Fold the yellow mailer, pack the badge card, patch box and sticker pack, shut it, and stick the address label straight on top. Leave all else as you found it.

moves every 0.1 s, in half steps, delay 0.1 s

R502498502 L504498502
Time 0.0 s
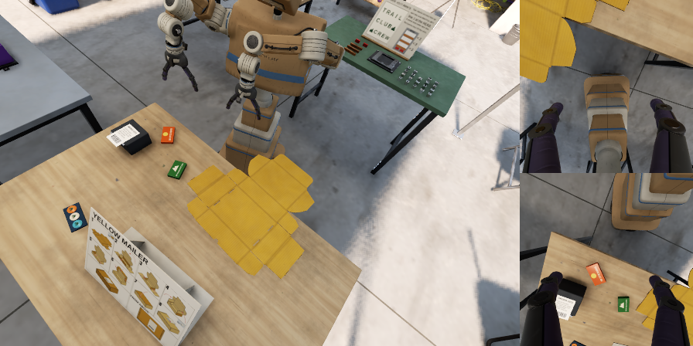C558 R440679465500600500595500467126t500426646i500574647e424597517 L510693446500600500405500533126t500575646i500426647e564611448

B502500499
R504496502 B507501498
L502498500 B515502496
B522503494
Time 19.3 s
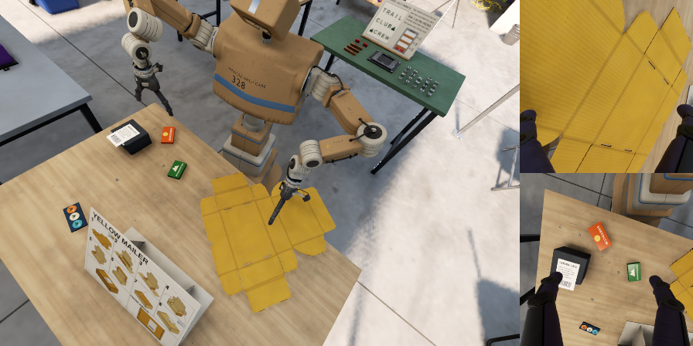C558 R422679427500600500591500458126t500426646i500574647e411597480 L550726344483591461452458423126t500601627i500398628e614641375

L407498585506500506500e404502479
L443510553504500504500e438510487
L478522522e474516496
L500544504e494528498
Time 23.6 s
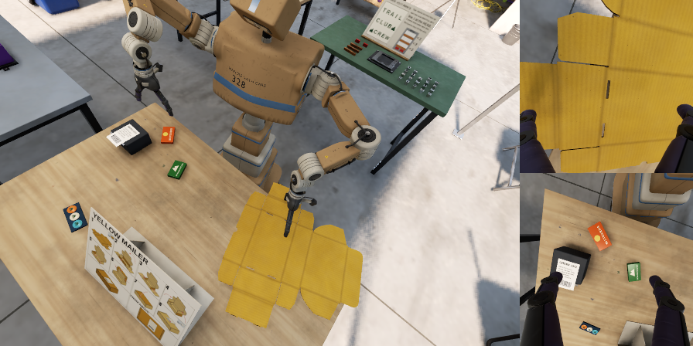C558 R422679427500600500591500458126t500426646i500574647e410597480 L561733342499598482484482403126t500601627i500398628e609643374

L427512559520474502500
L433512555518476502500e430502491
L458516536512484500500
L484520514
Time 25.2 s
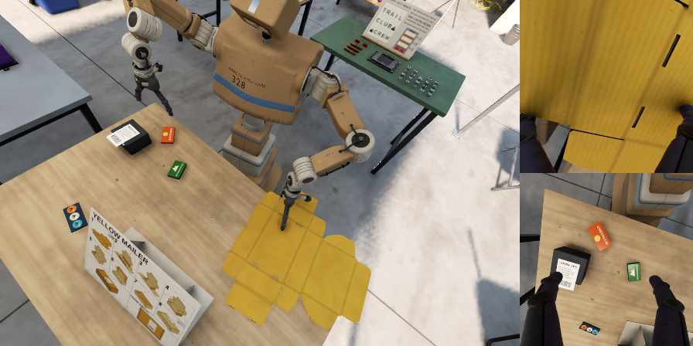C558 R422679427500600500591500458126t500426646i500574647e411597480 L564745354499600493484493402126t500603626i500398628e608648373

L564500489502528500500t500498501
L562500487502530498500
L560500481502532496500
L558500477502534494500
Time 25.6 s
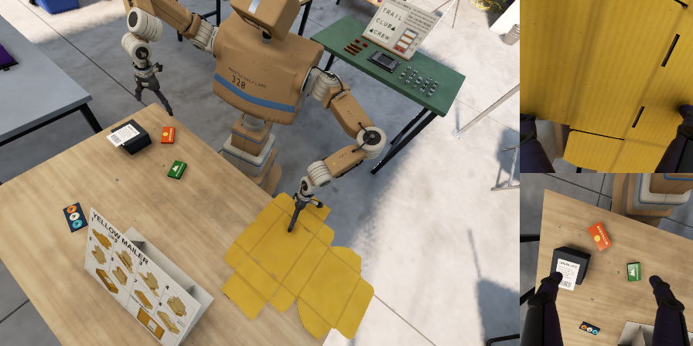C558 R422679427500600500591500458126t500426646i500574647e411597480 L577745350498600494464493407126t500602626i500397628e618647377

L556500473500534494500
L552500473500532494500
L532500482500522494500
L514500494t500498501
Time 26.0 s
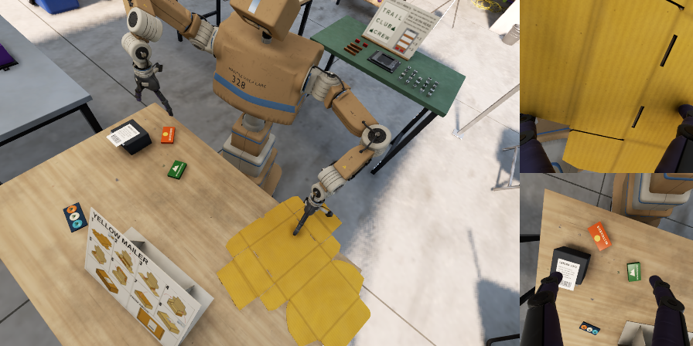C558 R422679427500600500591500458126t500426646i500574647e411597480 L587745344499600493445494417126t500602626i500397628e623646379

hold
Li500501501
L506502500502504498500
L518502488502514494500
L532502472502526492500
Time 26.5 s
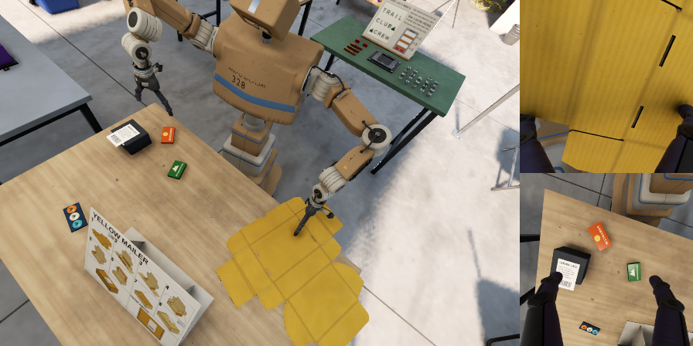C558 R422679427500600500591500458126t500426646i500574647e411597480 L588745344499600492443493418126t500601626i500397628e623646379

L538504462500532490500
L538504462498534492500t500499500
L536504460498536492500
L532504458498534490500i500502502
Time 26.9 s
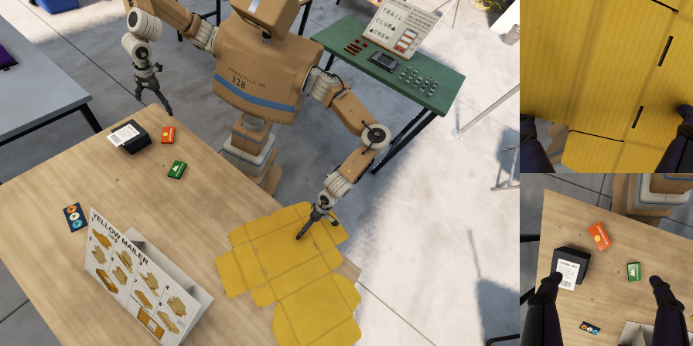C558 R422679427500600500591500458126t500426646i500574647e411597480 L594745336501599489428493431126t500601626i500397628e623645379

L528502456498534490500t500500501
L524502456498534490500t500501500i500503502
L520504454496536492500i500503502
L519504452496536492500
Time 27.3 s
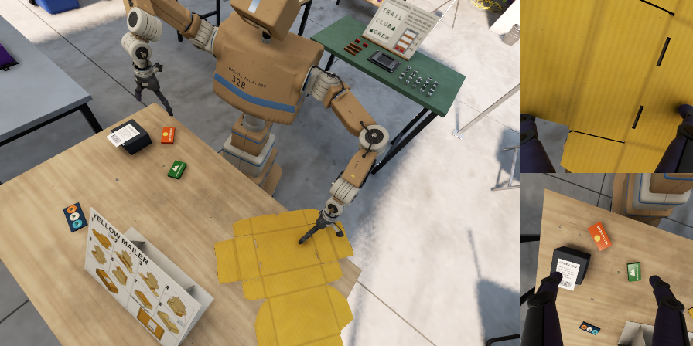C558 R422679427500600500591500458126t500426646i500574647e411597480 L600745327501599486414494450126t500602626i500397628e620646378

L515502452496534492500e460522484
L513502448494536492500e460528488
L509504448494536494500
L507500452494534494500t500498501
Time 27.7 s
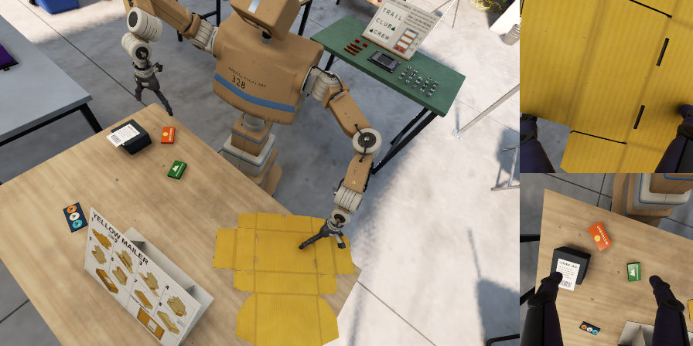C558 R422679427500600500591500458126t500426646i500574647e411597480 L603745315499598481404494472126t500602626i500399630e615649376

L504484474496522496500i500499499
L504464498496510500500
L504438510498502500500
L502414512500500496500t500501500i500498499
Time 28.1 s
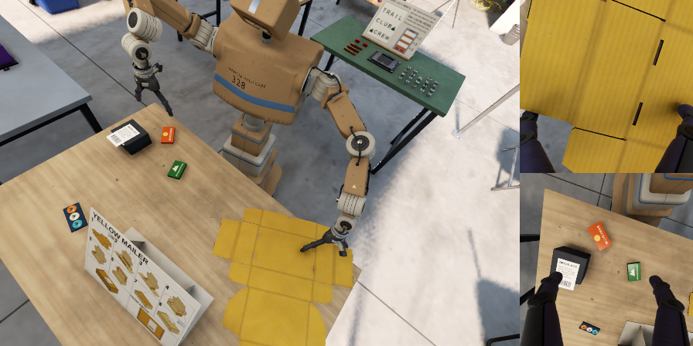C558 R422679427500600500591500458126t500426646i500574647e411597480 L604742309496598479401493487126t500601627i500400630e612649375

L500404510502500492500
L500408508e498456502
L500442508502500496500e496478500
L500474506
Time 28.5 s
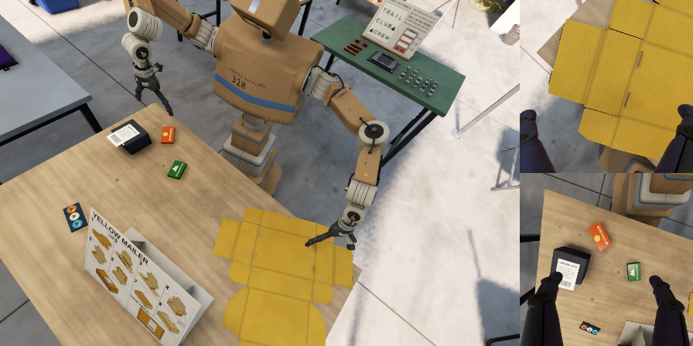C558 R422679427500600500591500458126t500426646i500574647e411597480 L604725310499598478401496488126t500602627i500397629e616638376

hold
hold
L460488542500508500500
L421478581500518498500
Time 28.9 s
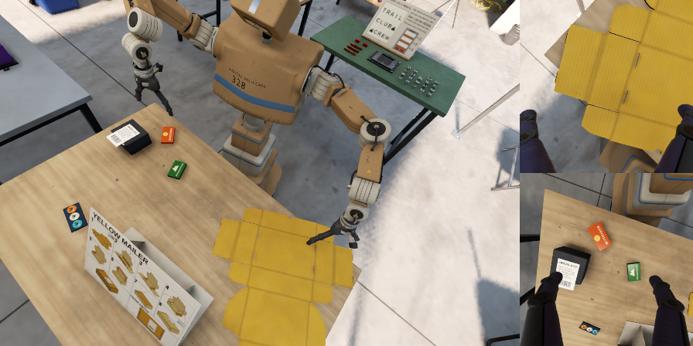C558 R422679427500600500591500458126t500426646i500574647e411597480 L604722311500598479401497488126t500602627i500397629e616637376

L401470601500522498500
L399472601502522500500
L397474599502522500500
L401476597502522500500
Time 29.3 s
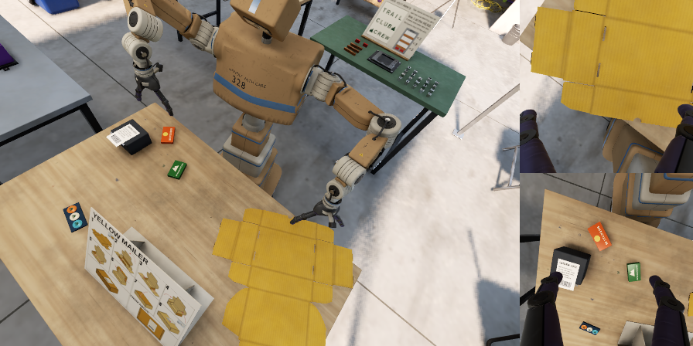C558 R422679427500600500591500458126t500426646i500574647e411597480 L586717328498598479400498501126t500602627i500397629e623634380

L399474599502522500500e464472488
L399474601502524500500e446458485
L401474599502524500500e432454485
L401474599502522500500e418450487
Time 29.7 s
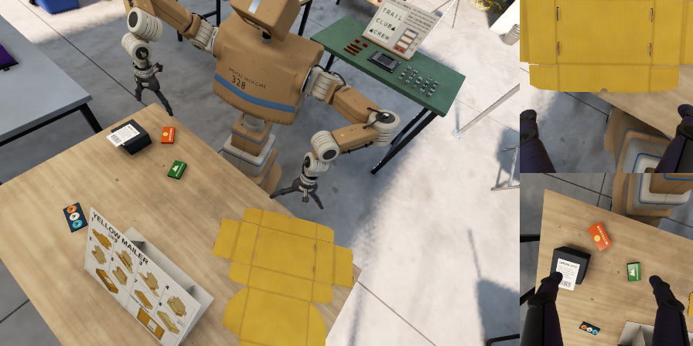C558 R422679427500600500591500458126t500426646i500574647e411597480 L565713348496598479402499517126t500602627i500397629e616628378

L399474601502522500500e404452489
L399476601502522500500e396458493
L401476601502524500500e390466501
L407476595502522498500e392470509
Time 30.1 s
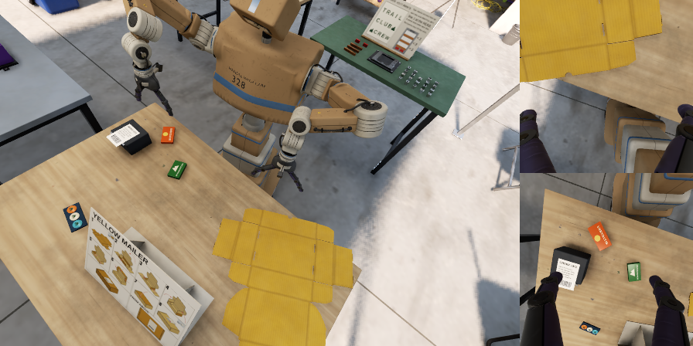C558 R422679427500600500591500458126t500426646i500574647e411597480 L545708367493598479405500532126t500602627i500397629e598618376

L443484561502514500500
L480494524
L500498504
hold
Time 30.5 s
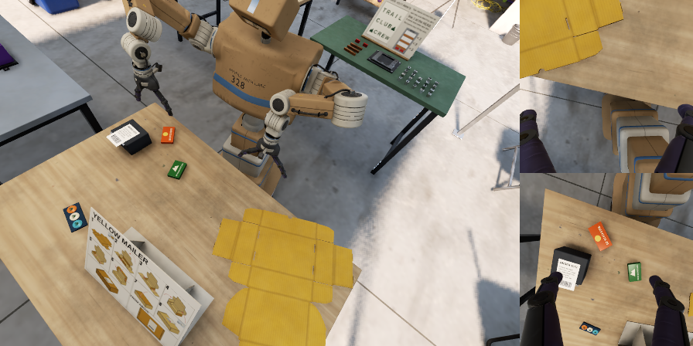C558 R421679427500600500591500458126t500426646i500574647e411598480 L532705380491598480409500542126t500602627i500397629e583614378

hold
B503505502
B508513506
B513523510
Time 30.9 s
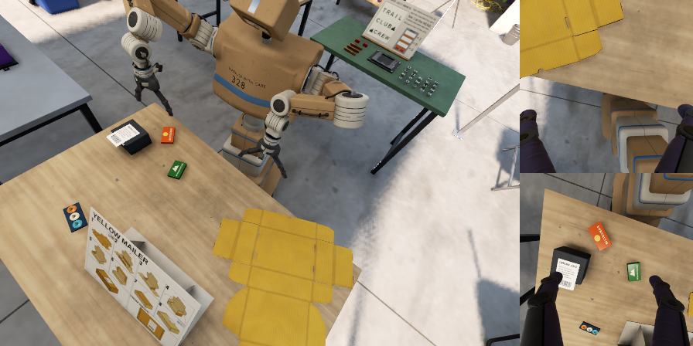C558 R422679427500600500591500458126t500426646i500574647e411598479 L532705380491598481409500542126t500602627i500397629e584614377

B518532514
B523541518
B527548521
B531554523
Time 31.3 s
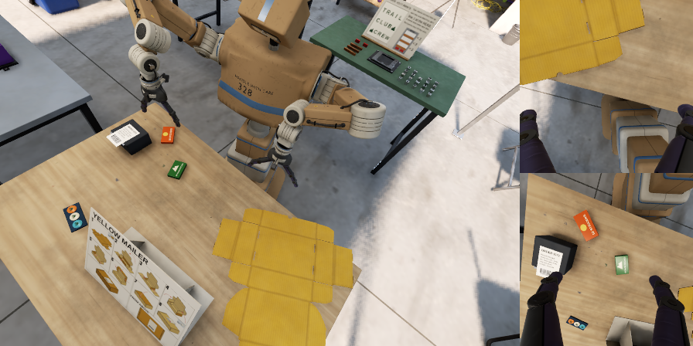C558 R433679410500600500592500461126t500426646i500574647e420597463 L545705368492598481408500539126t500602627i500397629e597614368

B533558525
B534560526
B534562527
B533560526
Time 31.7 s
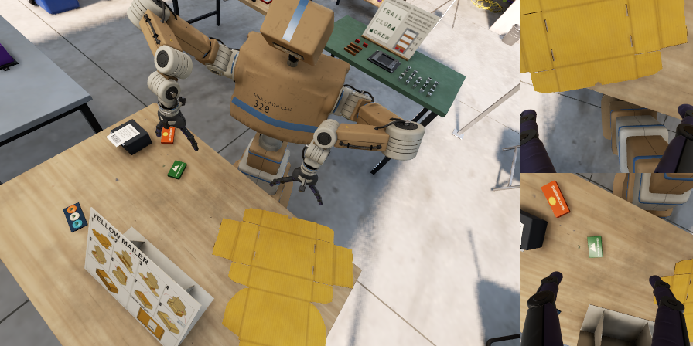C558 R454679382500600500595500468126t500426646i500574647e437598434 L569705348493598480405500532126t500602627i500397629e621614351

B533559525
B531554524
B526546521
B522540517
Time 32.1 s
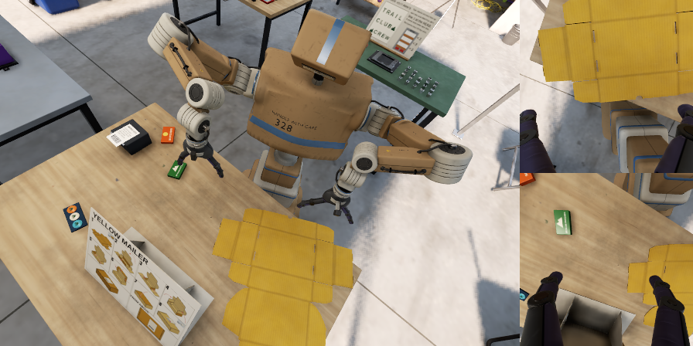C558 R478679355500600500597500475126t500426646i500574647e457598406 L595705329494598480403499525126t500602627i500397629e646614336

B518532513
B513523510
B507512506
hold
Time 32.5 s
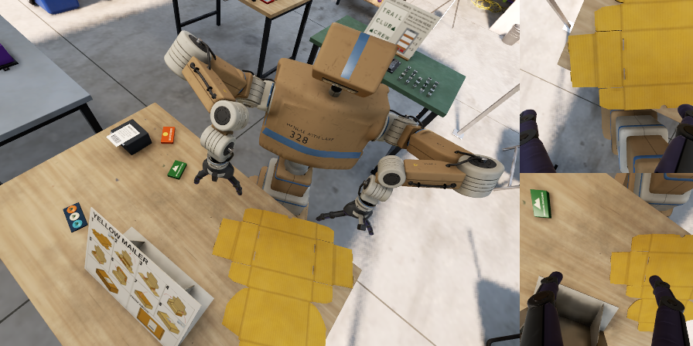C558 R493679340500600500598500479126t500426646i500574647e469597390 L611705319495598480402499521126t500602627i500397629e661614328

hold
hold
hold
hold
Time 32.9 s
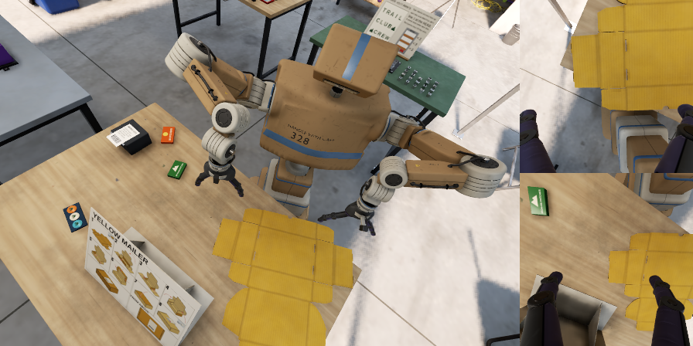C558 R493679339500600500598500479126t500426646i500574647e470597389 L611705319496598479402500521126t500602627i500397629e662614328

Lt500499501i500502501
Lt500493506i500508506
Lt500483513i500518512
Lt500476517i500524515
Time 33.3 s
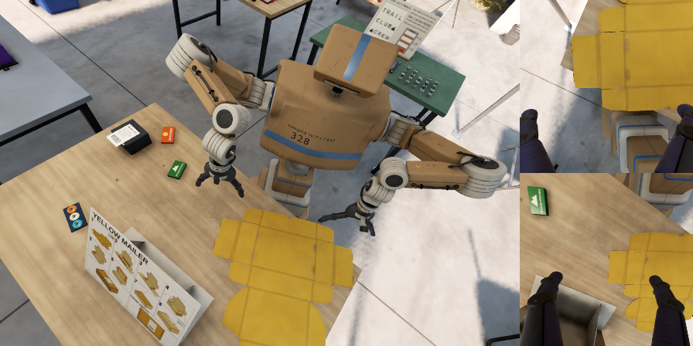C558 R493679339500600500598500479126t500426646i500574647e470598389 L611705319495598480402500521126t500600628i500400630e662614328

Lt500478514i500522513
Lt500487508
Lt500495503
hold
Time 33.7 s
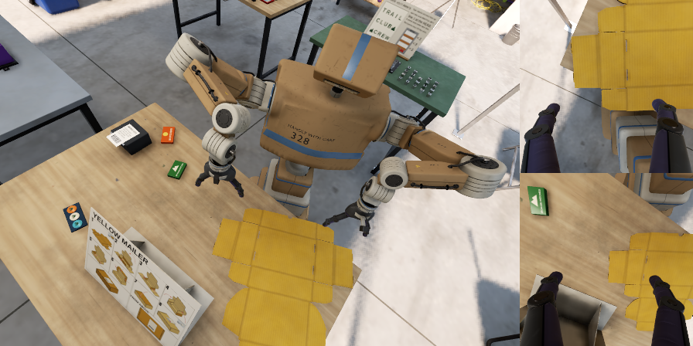C558 R493679339500600500598500479126t500426646i500574647e470598389 L611705319495598479402500521126t500575645i500424645e662614328

hold
R516524466494500490500t500512500i500488500 L466498486508502512500t500489500i500512500
R533552428488502480500 L430500467516504524500
R539566408486502474500t500511500i500489500e487570442 L414502457520504530500t500490499i500511499
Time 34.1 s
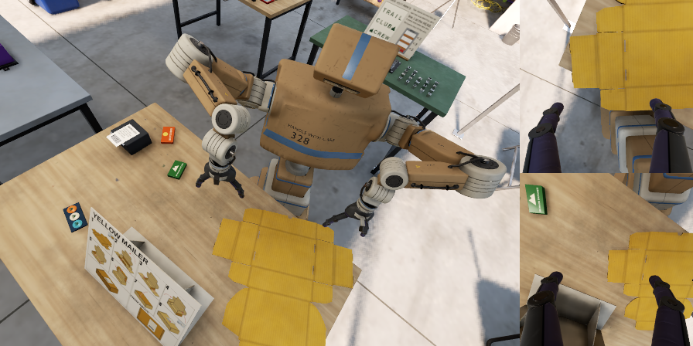C558 R494680337503600499598497480126t500428646i500572647e470599387 L608705318492598482402496521126t500572647i500428647e662615327

R539566404484502472500t500507499i500490499 L412502457520502532500t500493499i500510499
R539566408482502472500t500506500i500489500 L412502459520504532500t500493500i500511500
R539564412482502474500t500506500i500489500 L414500461520504532500t500494500i500512500
R539566408482502474500t500506500i500488500 L412502459522504532500t500494500i500512500
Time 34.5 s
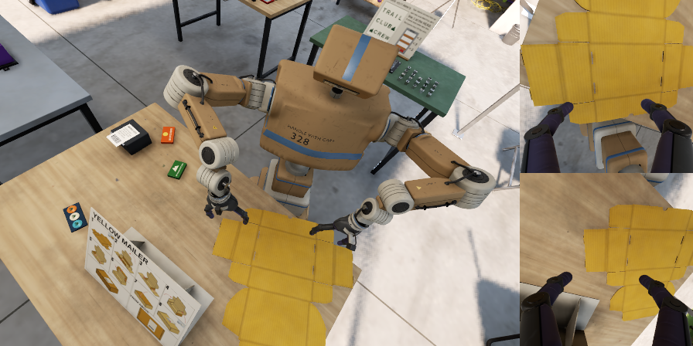C558 R502695317521597490595477479098t500441646i500556647e468613376 L590706309472596497406474521099t500559646i500444646e661623324

R537562414484502476500t500507500i500489500 L420502461520504530500t500493500i500512500
R525540444488502484500t500507500i500489500 L448500475512502520500t500493500i500512500
Rt500508500i500488500 Lt500492500i500512500
R502496500496502498500t500508500i500488500 L498496504t500492500i500512500
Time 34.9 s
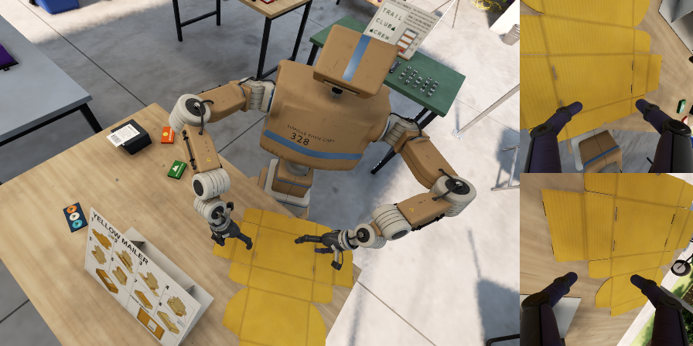C558 R510707300536591482590461481077t500449646i500543647e471626367 L574707302455589510413454518077t500551646i500458647e654631321

Rt500508500i500488500 Lt500492500i500512500
Rt500508500i500488500 Lt500492500i500512500
Rt500510500i500487500 Lt500489500i500512500
Rt500512500i500494500 Lt500488500i500505500
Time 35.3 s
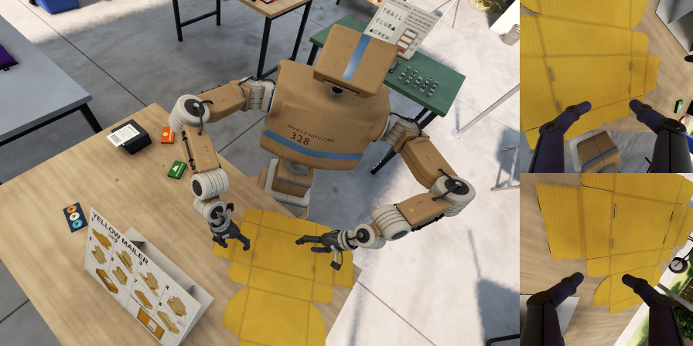C558 R510707300537591480589460481054t500459646i500530647e470626367 L574707302454588510413453518054t500541646i500471647e654631321

R504496504t500512500i500494500 L504498502t500488500i500505500
R506494504t500512500 L506498502t500488500i500503500
Rt500503499i500494498 Lt500498499i500505499
Rt500511496i500482493 Lt500490497i500518494
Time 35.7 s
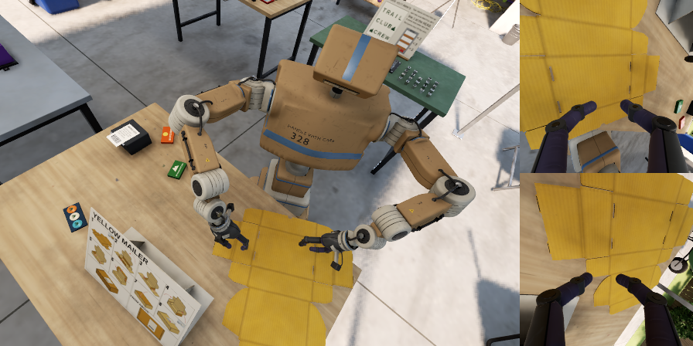C558 R510707300537591480589460481032t500473646i500521647e470626367 L574707302454588510413453518032t500527646i500478647e654632321

Rt500504499i500495499 Lt500497499i500503499
Rt500513497i500486495 Lt500486496i500515494
R498514496t500499502i500510503 L488512506500500502500t500502501i500494502
R494546478500500504500t500498502i500509503 L462542512500500506500t500501502i500492503
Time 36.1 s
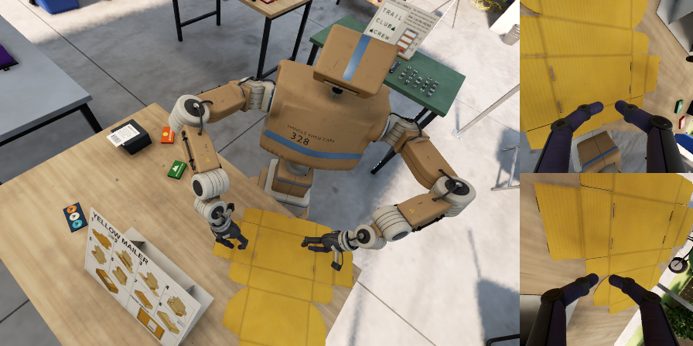C558 R510707300537591480589460481013t500481644i500511644e470626367 L574707302454588510413453518015t500520644i500488644e654632321

R490576464502500508500 L438568517502500508500
R488586458502500510500 L428580519502500508500
R490586462500500510500 L434582517500498508500
R496588472500500514500 L448590515
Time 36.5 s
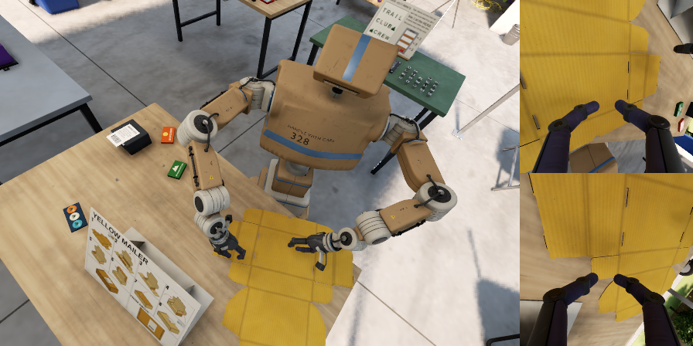C558 R508720293533593482591464480023t500480646i500519647e477634360 L563719304451586511416449518023t500521646i500481647e646641320

R502578486500500516500 L468580512500500504500
R506550494500500512500 L488548508500500504500
R508524500 L498520504
R508510502 L502512502
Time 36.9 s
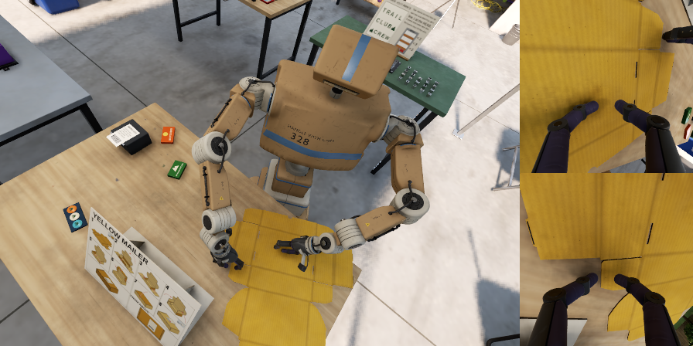C558 R508736289525595483594471481024t500479646i500519647e487645354 L555734306448585512417447517023t500521646i500481647e638652322

R510506504500500502500 L502510502
hold
Li500496502
Rt500498501 Li500494502
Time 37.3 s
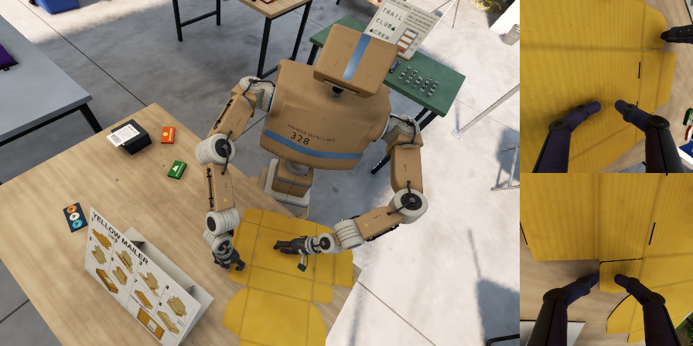C558 R508737289524596483594473481022t500481645i500519647e489646354 L555736306448585511417447517020t500521646i500484645e638654322

Li500493502
Rt500497501 L500506502i500492503
L500514502i500491503
R510504502t500497502 L500518502i500490504
R526502498t500497502 L500516504i500487505
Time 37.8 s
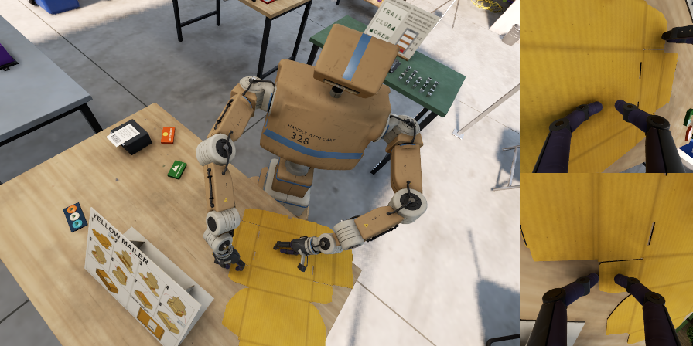C558 R509737289523596483594473481023t500480645i500519647e489646353 L555737306448585511417447517016t500521646i500488643e638654322

R532500496500500492500t500497502 Li500483506
R520496500496500482500 L498512504500500500500i500481506
R508484502494500472500 Li500479507
R506464502494498468500t500503500 Li500477507
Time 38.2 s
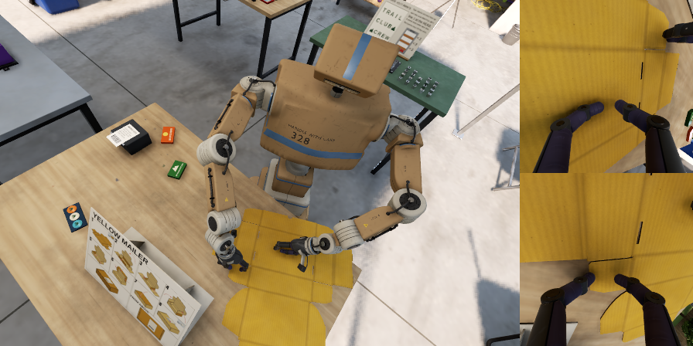C558 R512735288529594481592467481029t500474647i500520647e489646353 L555737306448585511417447517015t500521646i500489643e637654322

R514444500496498478500t500506499 Li500475507
R532434498498500496500t500508498 Li500473507
R532438496500500506500t500511498 Li500472507
R512452500t500512497 Li500471507
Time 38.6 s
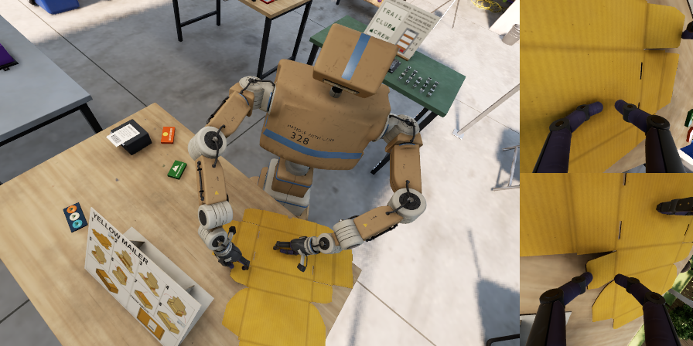C558 R515725287537590479589459481032t500471648i500520647e483643356 L555737306448585510417447517017t500521646i500487643e637654322

R480488508t500511497 Li500470507
R452536513t500504498 Li500468507
R448568513500500496500t500498500 Li500467507
R466568510498500492500t500496501 Li500466507
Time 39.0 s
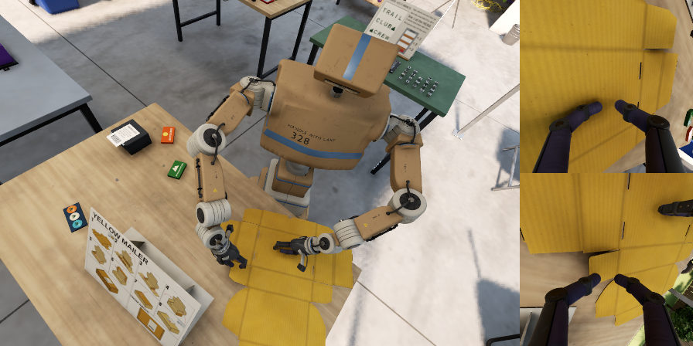C558 R509727289537591480589459481019t500483645i500520647e482641357 L555737306448585511417447517018t500521646i500486644e637654322

R488548504498500492500 Li500465507
R502526502498500494500
R518508498 Li500464506
R532500494
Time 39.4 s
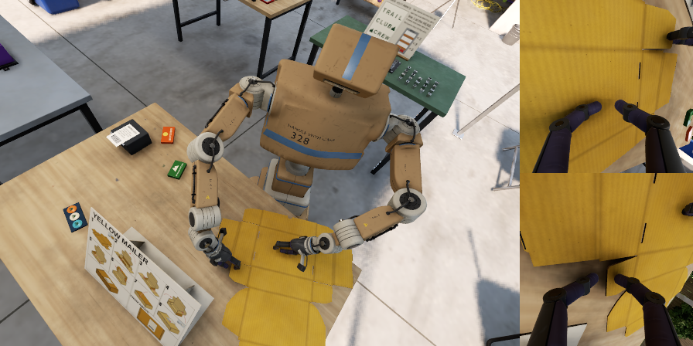C558 R507736289542589479587455482023t500480646i500520647e481650357 L555736306448585511417447517019t500521646i500485645e637654322

R536490494 Li500463505
R528470496
R522454496 Li500462505
R526448496 Li500461505
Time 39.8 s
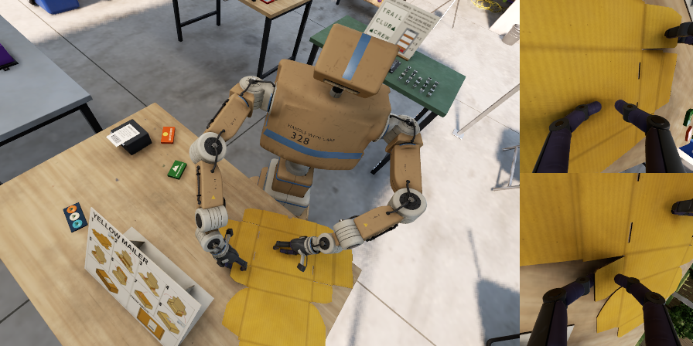C558 R513733288542589479587455482024t500479646i500520647e483649356 L555736306448585511417447517019t500521646i500485645e637654322

R536454494
R546458492 Li500460504
R558462491
R566472489 Li500459504
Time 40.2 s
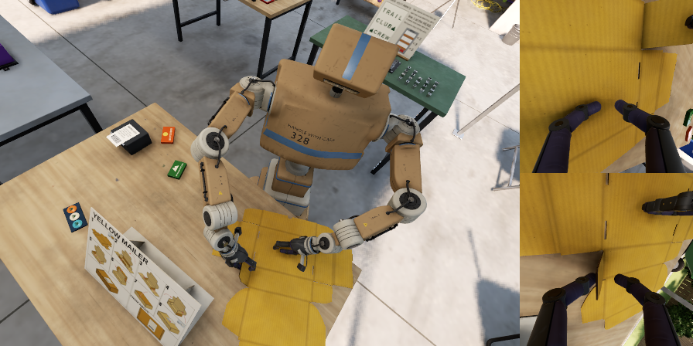C558 R521724286542588479587455482024t500479646i500520647e484643355 L555736306448585511417447517020t500521646i500484645e637654322

R570486487 Li500459504
R572504487
R568524489 Li500459504
R560540491t500502499 Li500458504
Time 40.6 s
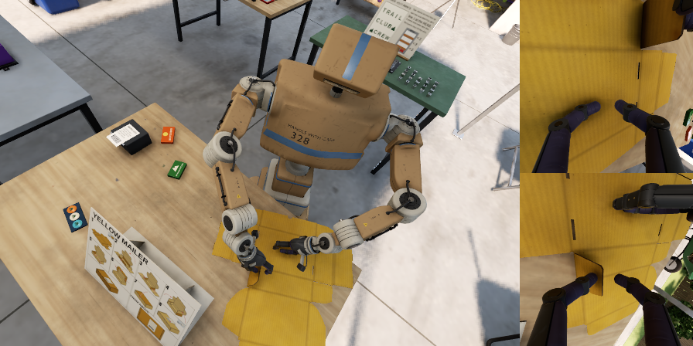C558 R535723283542589479587455482024t500479646i500520647e494643352 L554736306448585511417447517020t500521646i500484645e637654322

R544550492 Li500458503
R530552496 Li500457503
R516544498t500501500
R506528502 Li500457503
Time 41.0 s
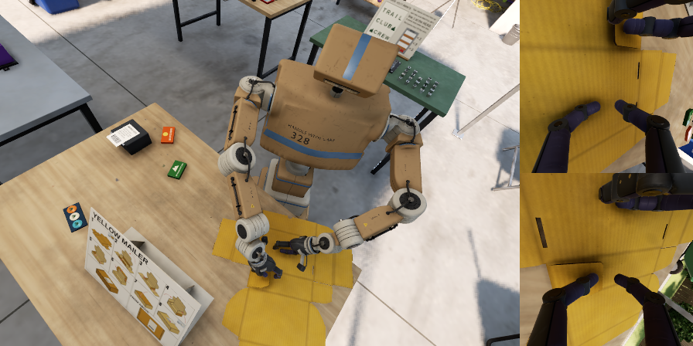C558 R544733281542589480587455482023t500480645i500520647e505651350 L554736306448585511417447517021t500521646i500483645e637654322

R498498508 Li500457503
R488456520t500495503e448456503 Li500457503
R468426534502498500500t500494503
R447424555508496498500
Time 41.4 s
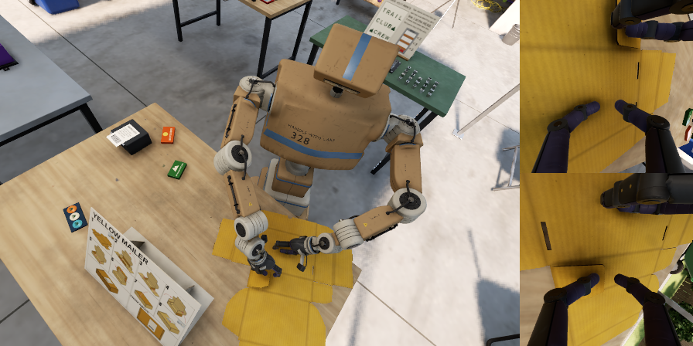C558 R542729283541589479587455482022t500481646i500520647e502649350 L554736306448584511417446517021t500521646i500483645e637654322

R439450573514494496500t500499500
R437468585516492496500
R447490593514492500500
R457506600510496504500
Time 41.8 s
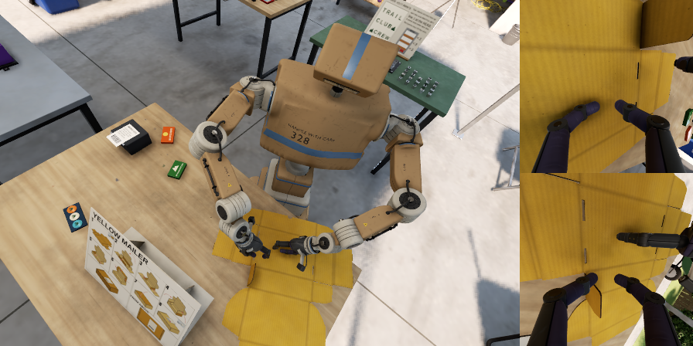C558 R530720299543589488588455482024t500479646i500520647e483639356 L554736306448585511417447517021t500521646i500483645e637654322

R465516604506498506500e427494549 Li500456503
R469520606504498508500e433494549
R471522606504498508500e439500549
R471522606504500508500e443506551
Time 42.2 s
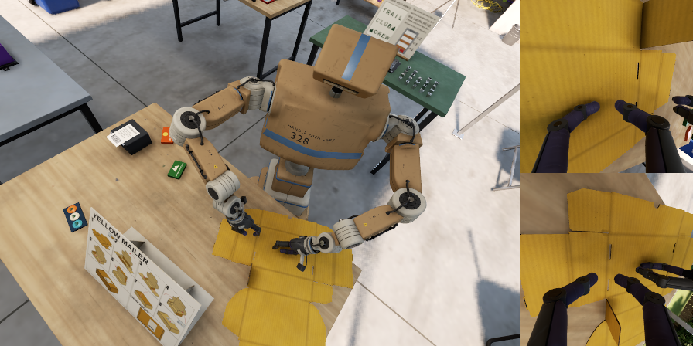C558 R522724320539592491590460482024t500479646i500520647e468637366 L554736306448585511417447517022t500521646i500482645e637654322

R477532602504500510500e460510542
R489548590506498518500
R501552564506498520500
R508538534
